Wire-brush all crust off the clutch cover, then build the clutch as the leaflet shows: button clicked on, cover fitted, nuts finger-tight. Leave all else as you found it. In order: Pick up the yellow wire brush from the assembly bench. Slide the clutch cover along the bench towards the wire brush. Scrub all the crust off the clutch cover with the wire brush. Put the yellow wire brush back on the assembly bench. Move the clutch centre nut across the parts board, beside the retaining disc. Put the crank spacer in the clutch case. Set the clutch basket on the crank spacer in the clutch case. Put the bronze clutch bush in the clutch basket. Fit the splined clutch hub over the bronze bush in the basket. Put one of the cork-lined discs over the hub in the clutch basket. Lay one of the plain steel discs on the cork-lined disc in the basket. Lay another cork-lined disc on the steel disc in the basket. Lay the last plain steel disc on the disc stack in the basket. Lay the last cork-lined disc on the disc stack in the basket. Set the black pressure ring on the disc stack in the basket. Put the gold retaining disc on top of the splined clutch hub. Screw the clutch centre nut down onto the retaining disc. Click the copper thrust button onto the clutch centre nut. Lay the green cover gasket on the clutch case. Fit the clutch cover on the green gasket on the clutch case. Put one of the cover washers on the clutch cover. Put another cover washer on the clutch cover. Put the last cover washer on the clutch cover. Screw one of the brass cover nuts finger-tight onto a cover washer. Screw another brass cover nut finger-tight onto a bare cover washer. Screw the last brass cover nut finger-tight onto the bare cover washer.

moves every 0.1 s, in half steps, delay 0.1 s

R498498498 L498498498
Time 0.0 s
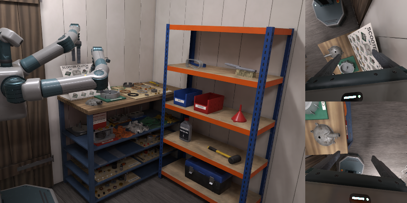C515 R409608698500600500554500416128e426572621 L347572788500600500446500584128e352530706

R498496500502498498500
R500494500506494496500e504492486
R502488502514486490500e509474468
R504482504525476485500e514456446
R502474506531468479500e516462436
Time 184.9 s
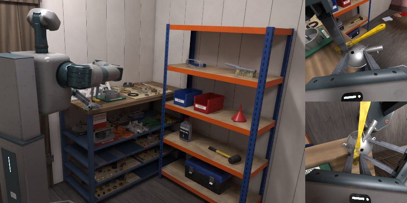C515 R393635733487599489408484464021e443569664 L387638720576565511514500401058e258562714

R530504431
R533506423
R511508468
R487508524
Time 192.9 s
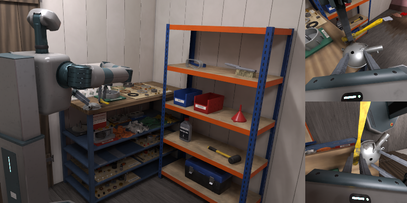C515 R408637728483598492411482458021e459570659 L387638720575565511514500401058e258562714

R492494494483502539500
R490498494483502537500
R492500494487500532500
R494502496491500520500
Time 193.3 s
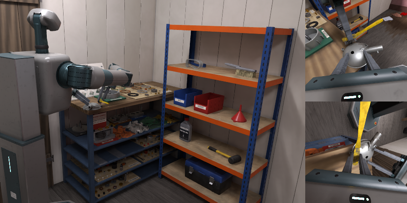C515 R406636728460590482418456462021e458575658 L387638720575565511514500401058e258562714

R498500496
hold
hold
hold
hold
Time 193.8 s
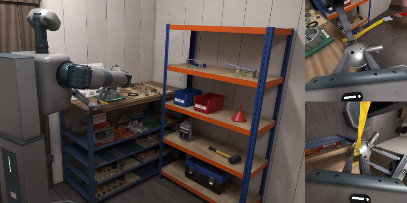C515 R405636727455587480421451464021e457577658 L387638720575565511514500401058e258562714

hold
R504500500
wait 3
R496508496
R492514498498500502500
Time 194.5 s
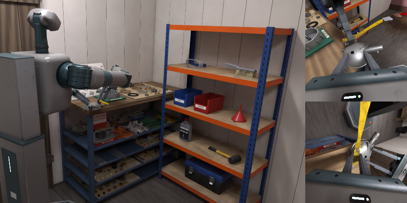C515 R406636727455587480421451463021e457577658 L387638720575565511514500401058e258562714

R483514517
R477506541
R479506533
R496506496502500498500
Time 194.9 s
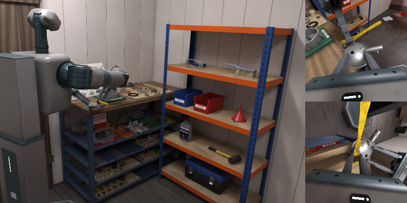C515 R404638730454586478422449464021e449576661 L387638720575565511514500401058e258561714

R515506456
R530508429
R530506425
R509506468
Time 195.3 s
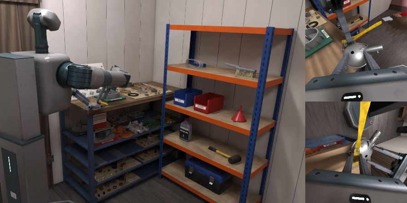C515 R405638727455587480421451463021e458578658 L387638720575565511514500401058e258562714

R483504523
R466504559
R462504567
R477506539
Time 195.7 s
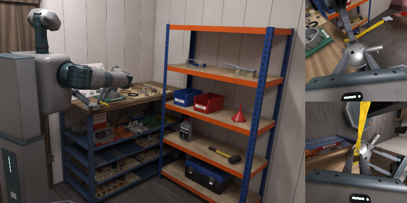C515 R405638727454586479422449464021e455578659 L387638720575565511514500401058e258561714

R498506494
R517508457
R530508429
R528506427
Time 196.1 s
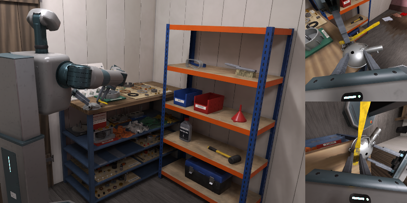C515 R404637730456587480421451464021e452577660 L387638720576565511514500401058e258562714

R507506468
R483504523
R468504557
R464506567
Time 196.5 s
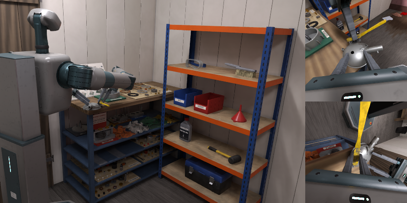C515 R407638724454587480421450464021e461579656 L387638720575565511514500401058e258561714

R477506539
R496506496
R515506456
R530508429
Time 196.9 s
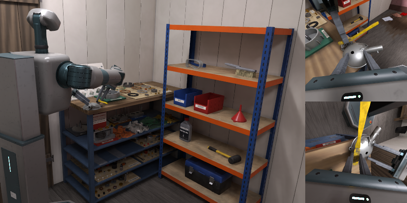C515 R403637732455587479421451464021e447575662 L387638720576565511514500401058e258562714

R530506425
R509506468
R485504520
R483494537
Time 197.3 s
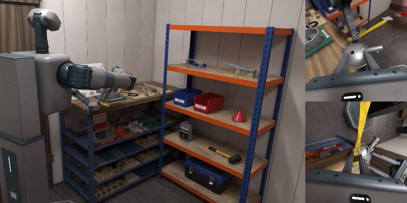C515 R408638722455587481421451463021e464580654 L387638720575565511514500401058e258561714

R493484526500496500500
R504482502506486500500
R506482488512476502500
R501488482514466504500
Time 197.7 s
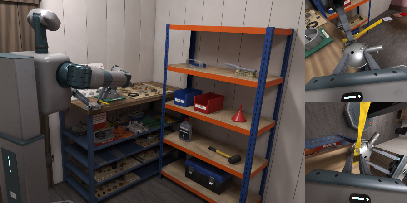C515 R406636727455587479423450461021e457577658 L387638720576565511514500401058e258562714

R497492480516462507500
R495494478516460507500
R495496476516460505500
R497496476516460505500
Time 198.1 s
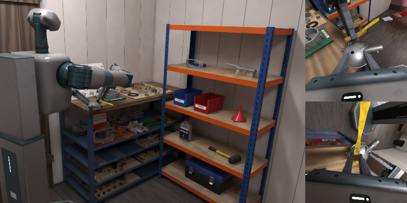C515 R405634724457588478435453440021e459577657 L387638720575565511514500401058e258562714

R497496478516460505500
R497496478516460507500
R495496478516460507500
R495496478516460505500
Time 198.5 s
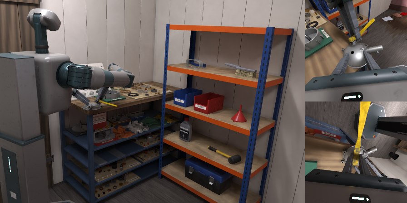C515 R405634720461589476455459421021e461577656 L387638720575565511514500401058e258562714

R495498478516460505500
R495502480514464504500
R495508482512470504500
R492514486508482502500
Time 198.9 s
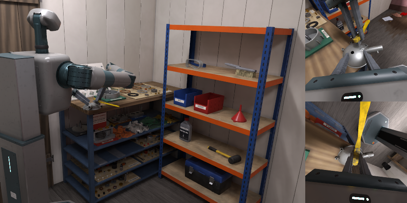C515 R403633716464590476477467408021e464578655 L387638720575565511514500401058e258562714

R488518490
R466506501
R452494508
R478502503
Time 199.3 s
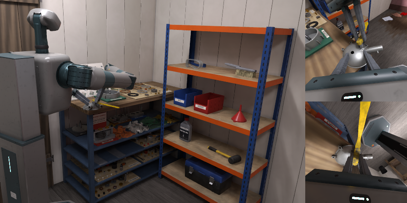C515 R401635714465591476485470406021e464579655 L387638720575565511514500401058e258561714

R524516493
R563528482
R571532478
R528518491
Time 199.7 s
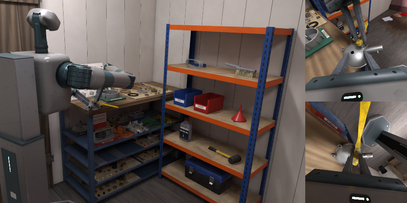C515 R402635714465591477485470406021e465579654 L387638720576565511514500401058e258562714

R474500507e472504513
R433486518
R425484520
R472500507
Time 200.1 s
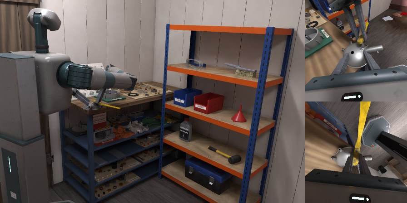C515 R402635714465590476486469406021e464580654 L387638720575565511514500401058e258561714

R524516493
R565530482
R571532478
R526518491
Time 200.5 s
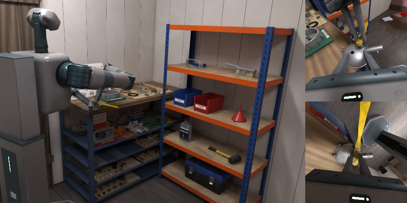C515 R402635714465591476486470406021e464580654 L387638720576565511514500401058e258562714

R476500505
R460496511
hold
R490506502
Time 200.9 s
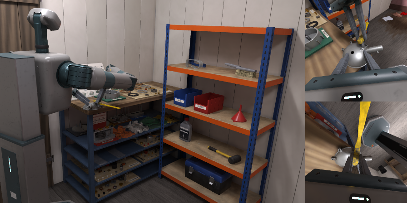C515 R403636714465590476486469406021e464580654 L387638720575565511514500401058e258561714

hold
hold
R468498507
R450492512
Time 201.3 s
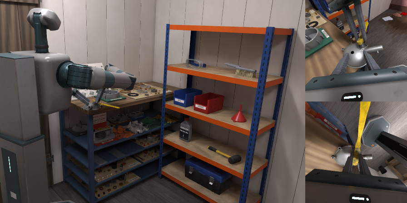C515 R402636714465591476485470406021e464580654 L387638720575565511514500401058e258561714

R474500507
R524516493
R565530482
R573532478
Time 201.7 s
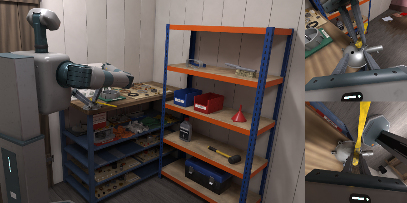C515 R399634715465591476485470406021e461579656 L387638720576564511514500401058e258562714

R528518491
R472500507
R433486518
R425484520
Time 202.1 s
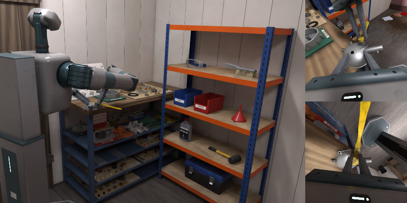C515 R405637713464590476485470406021e466581653 L387638720575565511514500401058e258561714

R472500507
R524516493
R565530482
R571532478
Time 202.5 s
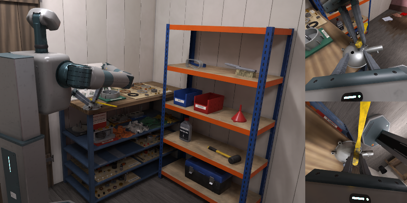C515 R399634715465591476485470406021e462579656 L387638720576565511514500401058e258562714

R526518491
R474500507
R433486518
R427486520
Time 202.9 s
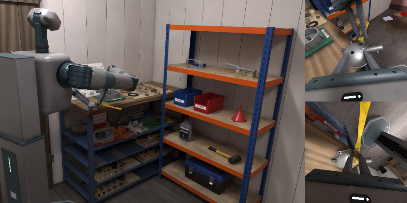C515 R405637713464590476485470406021e466581653 L387638720575565511514500401058e258561714

R472500507
R524516493
R565530482
R571532478
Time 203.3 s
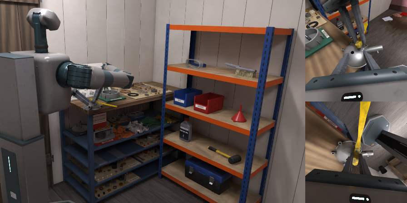C515 R399634715465591476485470406021e462579656 L387638720576565511514500401058e258562714

R526518491
R478500505
R466484513
R480480511502498498500
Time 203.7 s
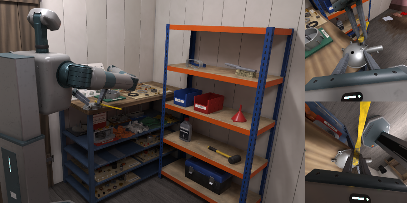C515 R405637713464590476485470406021e466580653 L387638720575565511514500401058e258561714

R502482508512494502500
R512486504522488507500
R512492500530482511500
R508498500534480511500
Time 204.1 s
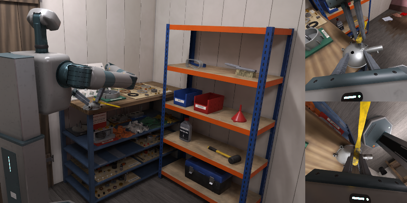C515 R403634715464591481489476404021e467579653 L387638720575565511514500401058e258562714

R506500502536480511500
R504502502536480511500
R506502500536480513500
R506500500536478511500
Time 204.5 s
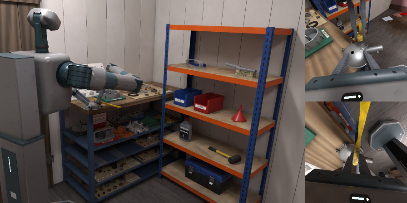C515 R404634715460591496503497400021e476583646 L387638720575565511514500401058e258561714

R506500500536478511500
R504502500534480511500
R502506500530482511500
R498510502526486509500
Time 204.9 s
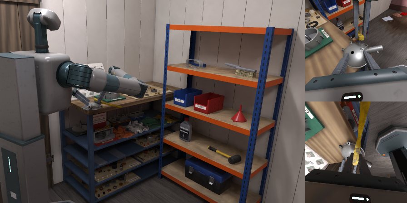C515 R405634716453587510516520403021e483588639 L387638720575565511514500401058e258561714

R494516504516490505500
R486516502
R472502493
R460490485
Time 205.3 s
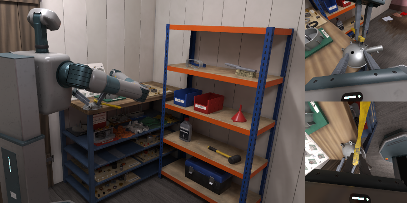C515 R404636716448584517522532408021e485593635 L387638720575565511514500401058e258561714

R480500493
R516518507
R545534519
R551536522
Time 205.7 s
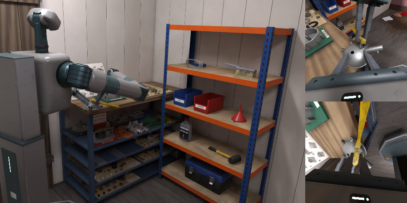C515 R402635715449584517522532408021e485592636 L387638720575565511514500401058e258561714

R518520509
R476498491
R447482478e488504510
R441478476
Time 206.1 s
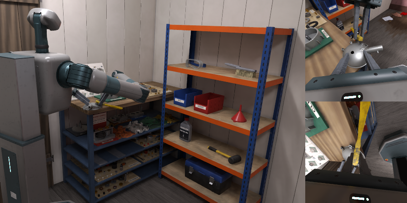C515 R407638718448584517521532408021e485593634 L387638720575565511514500401058e258561714

R472496489
R514518506
R543532519
R551538522
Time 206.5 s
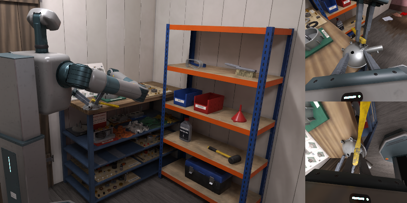C515 R402635715449584517522532408021e484593636 L387638720575565511514500401059e258561714

R518520509
R476498491
R447482478
R441478476
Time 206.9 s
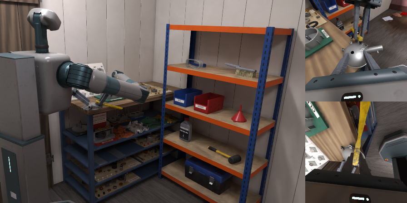C515 R407638718448584517521532408021e485594634 L387638720575565511514500401058e258561714

R474496489
R510516506
R524522511
hold
